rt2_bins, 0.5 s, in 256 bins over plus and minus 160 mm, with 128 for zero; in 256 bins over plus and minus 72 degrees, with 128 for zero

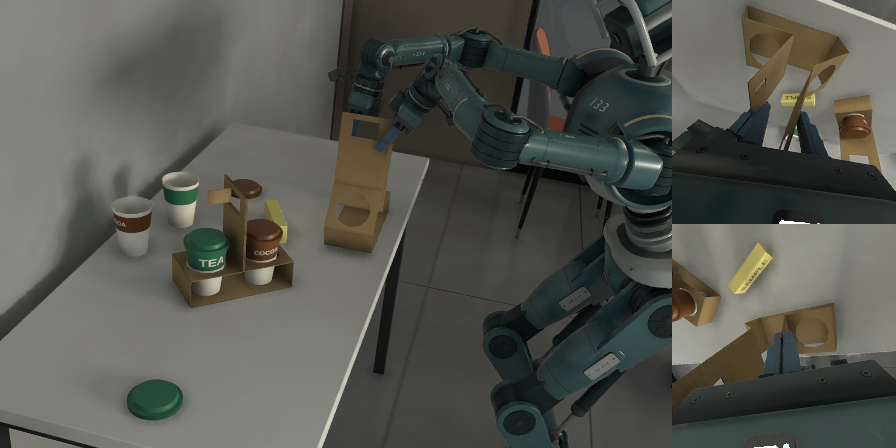R 609 -79 200, 19 18 -97, -16 -96 -21, 1. L 536 -14 241, 49 -16 -85, 16 98 -10, 38. Base. Camera 579 1605 900, 2 -88 -48, -99 -7 9

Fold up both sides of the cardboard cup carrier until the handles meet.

0 128 128 128 128 128 128 255 125 112 128 136 127 128 43 128 128 128
